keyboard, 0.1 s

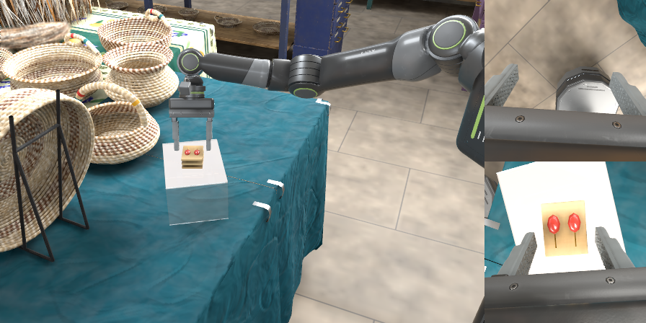R -122 655 1018, 1 89 -46, -100 0 -1, 70. L 111 720 289, 0 100 0, -37 0 93, 110. Camera 1673, 0 57 82, 100 -1 0

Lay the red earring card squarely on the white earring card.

R> r8 z10
